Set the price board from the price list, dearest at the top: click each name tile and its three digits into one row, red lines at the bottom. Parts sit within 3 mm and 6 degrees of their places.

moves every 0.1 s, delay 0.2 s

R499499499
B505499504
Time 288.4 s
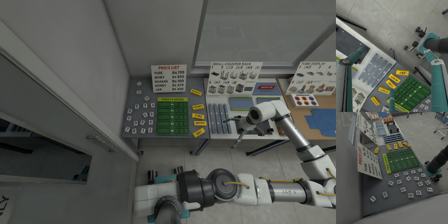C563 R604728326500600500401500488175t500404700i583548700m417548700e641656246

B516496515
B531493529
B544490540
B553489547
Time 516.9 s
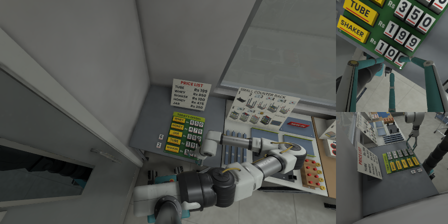C563 R545783300490599502597510478056t500466699i530517699m471517699e634679284

hold
hold
R499507498
R499514497
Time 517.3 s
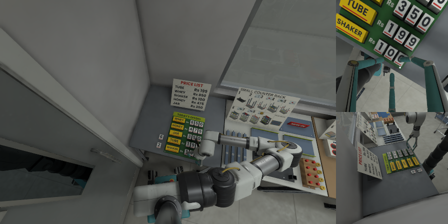C563 R546783300492600502597509478056t500466699i530517699m471517699e633679285

R499520497
R499522497i500501502
R499521497498500501500i501501504
Ri501501507
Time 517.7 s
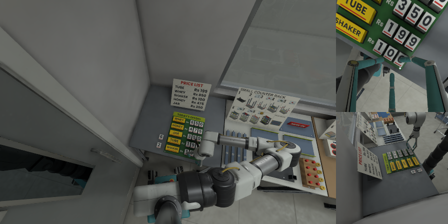C563 R546785300493600503597508478055t500466699i529516695m471517699e633681286

Ri503502509
Ri503503510
Ri504504511
Ri505504512
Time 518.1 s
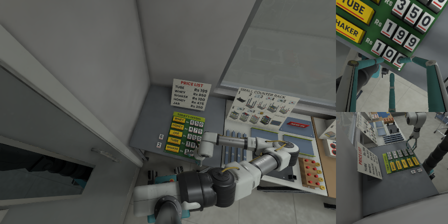C563 R547786301494600505597507478054t500465699i528515693m471517699e633681287

R497516496i505505512
R498512496i504504511
R498507496495500503500i504504510
R500501496
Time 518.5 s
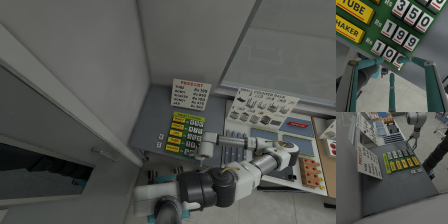C563 R547785302495600506597507478053t500466699i527515696m471517699e633681287

R502493497495500502500t500498500i506506507m498501501
R508483500t500492500i513510504m493504500
R516473503496500500500t500487500i520516501m488507500
R527463506497500499500t500486500i518512497m487507500
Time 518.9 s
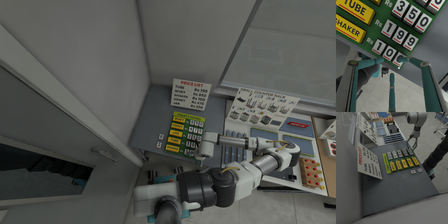C563 R547783300494600504597506478056t500464699i529514704m469518700e634679285

R534458508498500498500i507503496
R538463509499500498500i499498496m496502500
R537470510
R535476509499500498500
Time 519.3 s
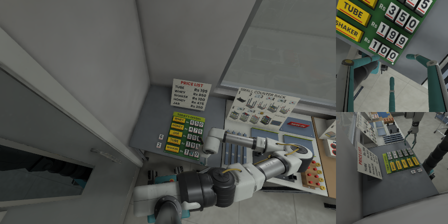C563 R555773302495600501597505478091t500449699i547528701m456525700e638668274

R535479509
R534482509
R535484509500500498500
R535486509
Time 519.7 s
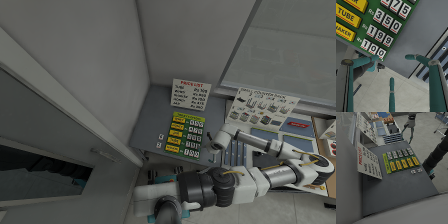C563 R567765305497600500597503478090t500449699i544526700m455526700e641659263

R536486509
R539487510500500498500e500483469
R541487510
R535489509
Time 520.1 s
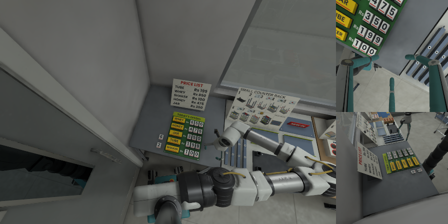C563 R579761309498600500597502478090t500449699i544526700m455526700e641652254

R527492507
R515495504500500499500
hold
hold
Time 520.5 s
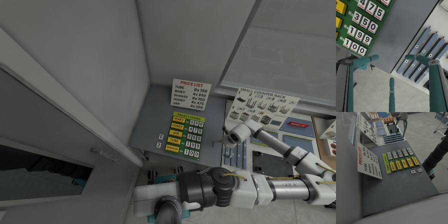C563 R590758312499600500597501477090t500449699i544526700m455526700e640649248

R500499499
hold
hold
hold
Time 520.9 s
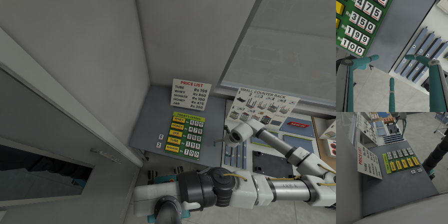C563 R591757312500600500597500478090t500449699i544526700m455526700e640649248

hold
hold
hold
hold
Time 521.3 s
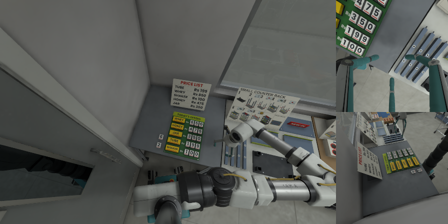C563 R591757312500600500597500478090t500449699i544526700m455526700e640649248

hold
hold
hold
hold
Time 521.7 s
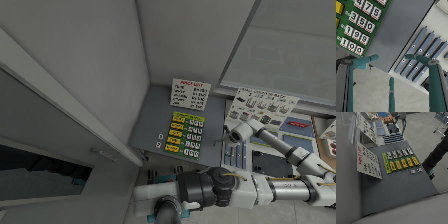C563 R591757312500600500597500478090t500449699i544526700m455526700e640649248

done
